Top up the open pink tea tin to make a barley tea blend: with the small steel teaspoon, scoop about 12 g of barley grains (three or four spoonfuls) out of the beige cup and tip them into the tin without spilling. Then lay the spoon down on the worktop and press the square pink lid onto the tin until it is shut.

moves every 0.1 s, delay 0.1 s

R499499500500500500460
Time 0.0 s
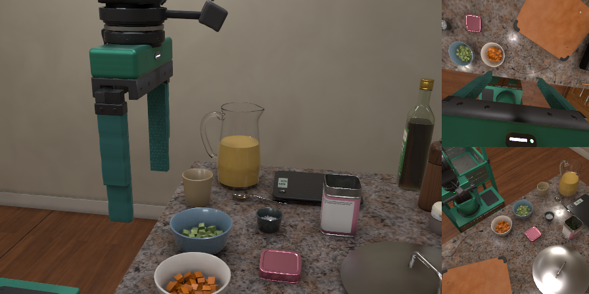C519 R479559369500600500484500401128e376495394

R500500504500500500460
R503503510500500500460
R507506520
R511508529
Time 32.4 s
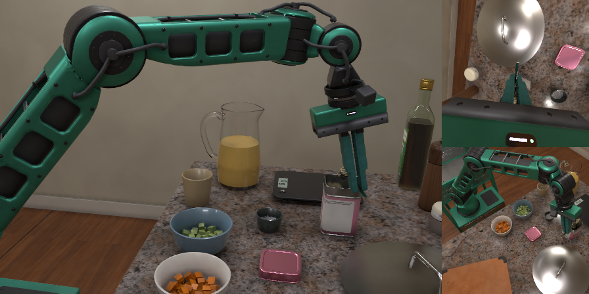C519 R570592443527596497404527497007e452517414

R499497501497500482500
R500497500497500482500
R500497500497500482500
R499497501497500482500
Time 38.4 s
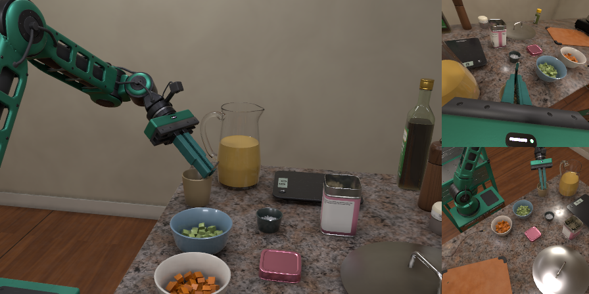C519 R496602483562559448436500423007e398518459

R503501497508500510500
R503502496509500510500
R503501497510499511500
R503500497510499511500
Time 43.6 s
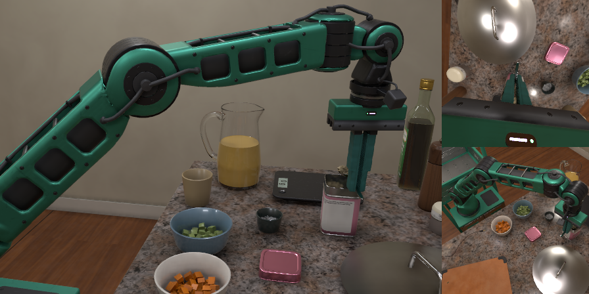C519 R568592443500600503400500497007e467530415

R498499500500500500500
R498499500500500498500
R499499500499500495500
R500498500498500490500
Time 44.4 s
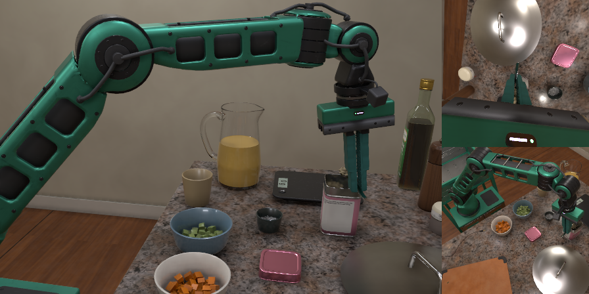C519 R570592443518598499402518497007e455520416

R501497500496501482500
R500496501497500482500
R500497500497500482500
R500497499497500482500
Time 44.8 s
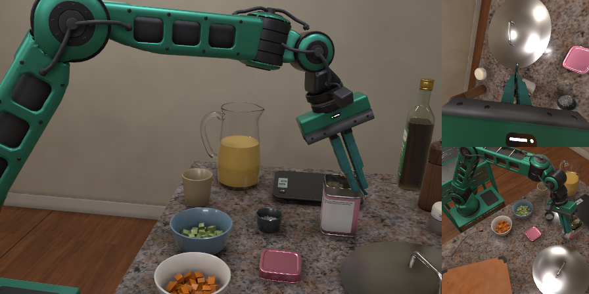C519 R570591443543590494410543496007e439511419

R499497501497500482500
R499497501497500483500
R499497501497500483500
R499496500497500482500
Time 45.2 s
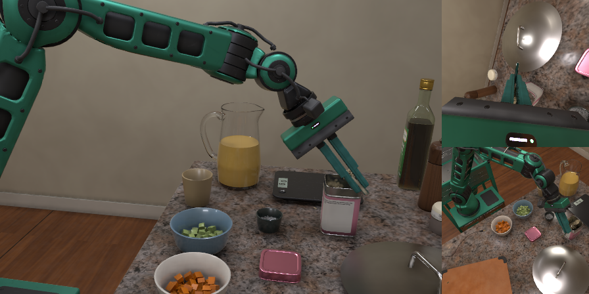C519 R571590443568573490426567493007e428505419

R499497500497500482500
R498496501497500482500
R498497500497501482500
R498497500498501483500
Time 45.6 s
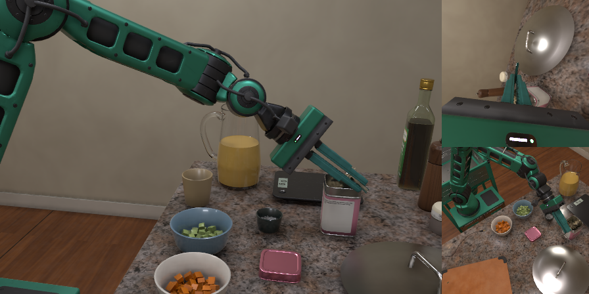C519 R571589443583555488444583491007e425504420

R498497501498500484500
R498497501498500487500
R498498501498500491500
R498498500499500494500
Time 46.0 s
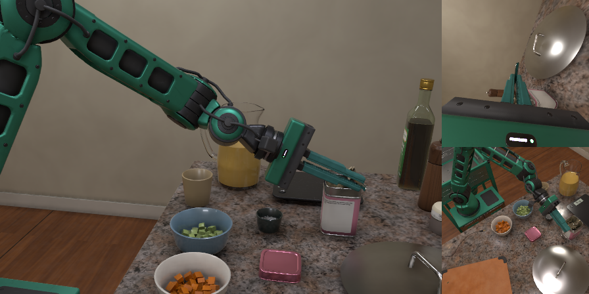C519 R571589443593534486464593488007e425506424

hold
hold
hold
hold
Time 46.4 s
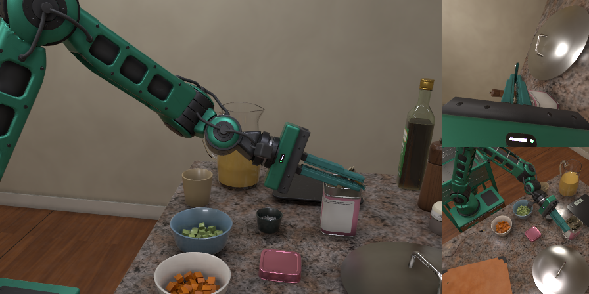C519 R571588443595529486469594487007e426507426

hold
R496493503499499502500
R492488506498497504500
R488483509496494506500
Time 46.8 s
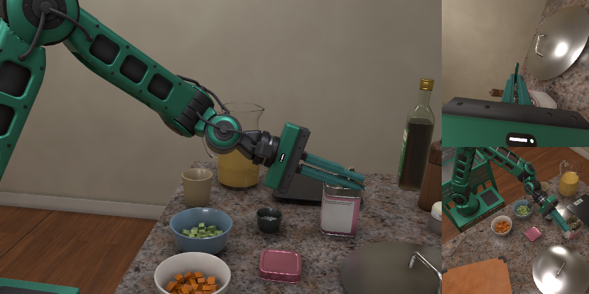C519 R570588443594530486468594486007e425506425

R486482511494491509500
R486486511494489511500
R488492512494488512500
R489495513493488512500
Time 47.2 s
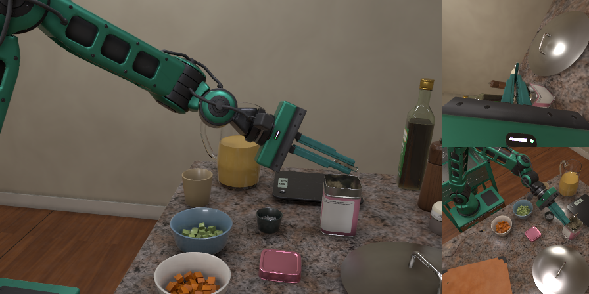C519 R565581448590543496458587473007e416500415

R489496513493488512500
R489498512493488512500
R489498513494488511500
R489499514494488511500
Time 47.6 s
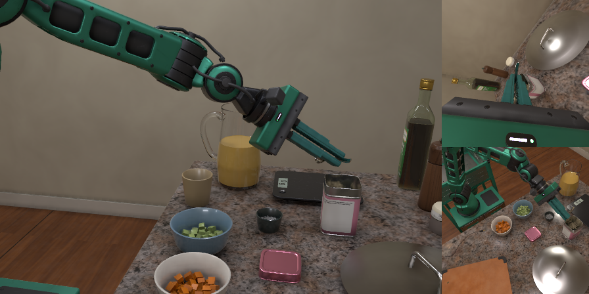C519 R561580452582557505451576458007e414499411

R489501514493488512500
R488502514493488512500
R487504515493488512500
R487506515493488512500
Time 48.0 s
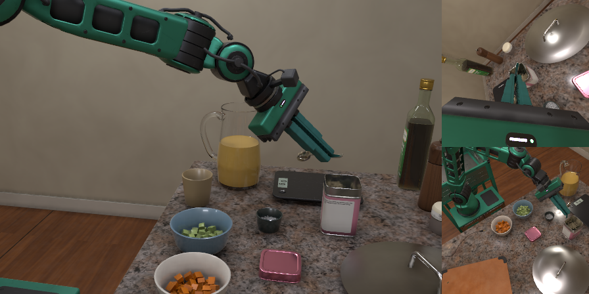C519 R556581458570571512448562441007e414499410

R486508516493488512500
R485508516494489512500
R484510517493488512500
R484513517493488512500
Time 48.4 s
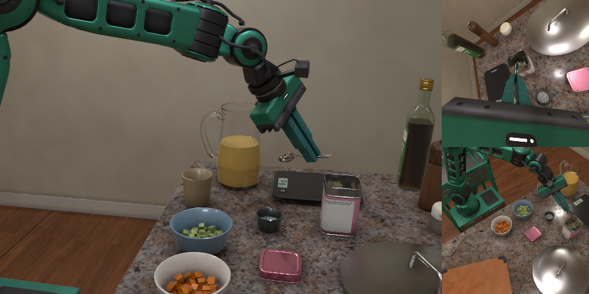C519 R551584465553583515450545426007e419501412

R482514518493489511500
R481517518493489512500
R481518518493488512500
R481520518494488512500
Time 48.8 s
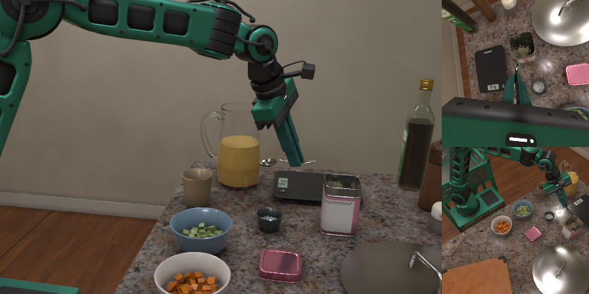C519 R543591473535593513458528414007e426504418

R478520519494488512500
R478521518493489511500
R478522518493489511500
R478525518493489511500
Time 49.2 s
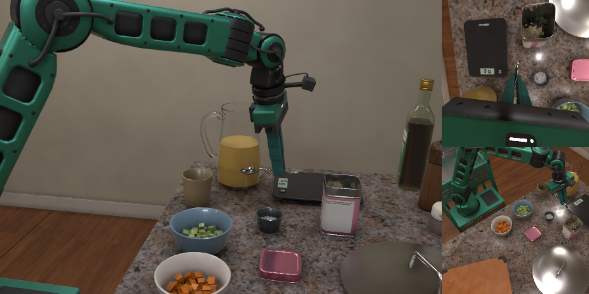C519 R535600480516598508471512405007e433509424

R480528516494490510500
R486530510496493507500
R492532505498496504500
R496527502
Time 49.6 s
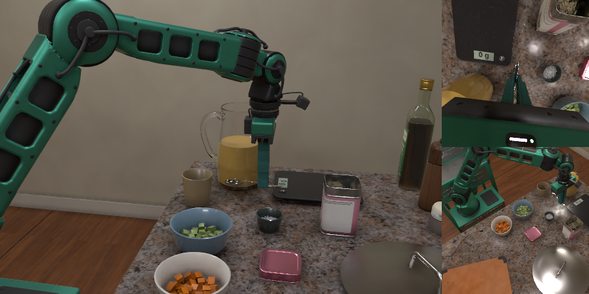C519 R527613487501600500484500401007e440516432

R498521501
R499514500
R499508500
R498503500
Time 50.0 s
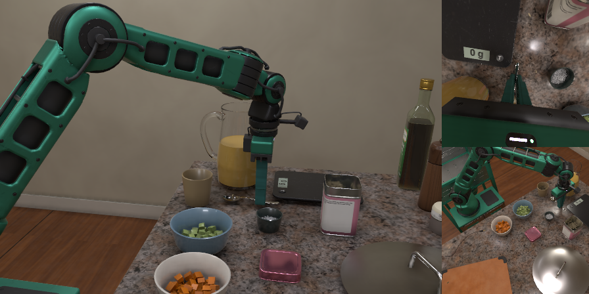C519 R527623487500600500485500401007e443518434

hold
hold
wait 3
R499500500500500500540
R499501500500500500540
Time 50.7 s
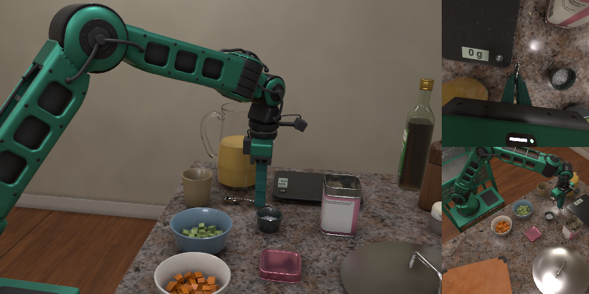C519 R526624487500600500485500401007e443518434

R499500500500500500540
R499499500500500500540
R499499500500500500540
R499497500500500500540
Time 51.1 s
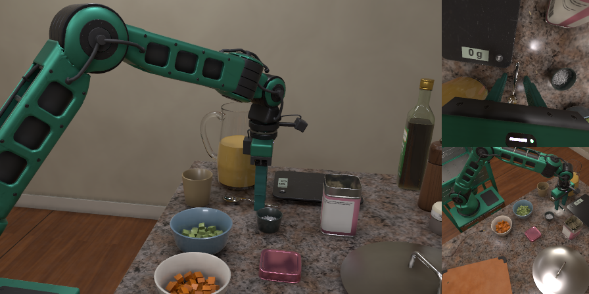C519 R526624487500600500485500401047e443518434

R499492501500500500540
R499485500500500499540
R498475498500502499521
R499467495500504500500
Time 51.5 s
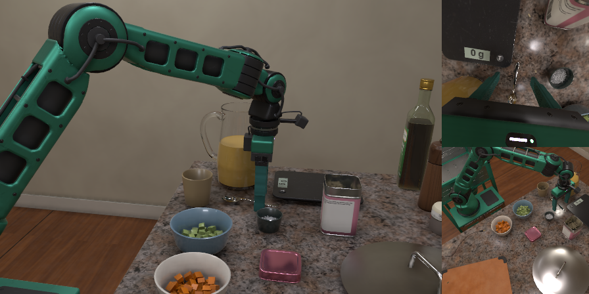C519 R527621487500600500485500401086e442517433

R500471485500512500500
R500478474500520500500
R500486468500524500500
R501494468500525500500
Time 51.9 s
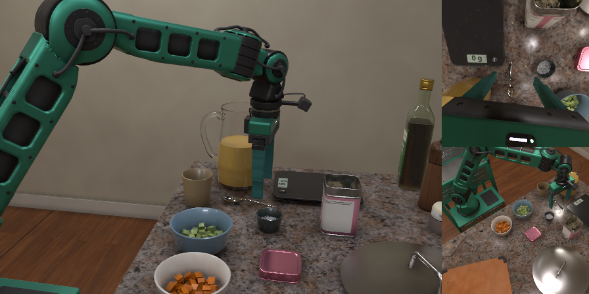C519 R527609480500600500468500405104e439513427

R501496468500526500500e508500487
R501496468500525500500
R500497468499524501500
R501497466499525500500
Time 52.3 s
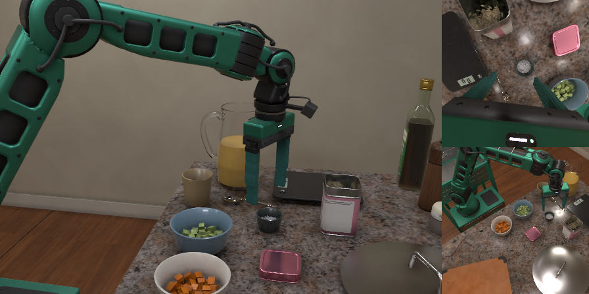C519 R528607466500600500435501424104e436509420

R500499468500525500500
R500498468500525500500
R501499467500525500500
R501499466500524500500
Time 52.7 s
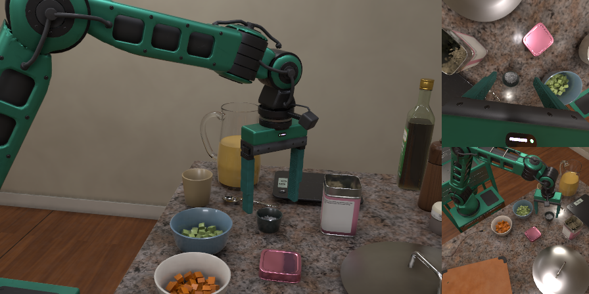C519 R529606451500600500410500455104e435507412

R501500462500524500500
R501501462500524500500
R501500463500522500500
R501501464499520500500
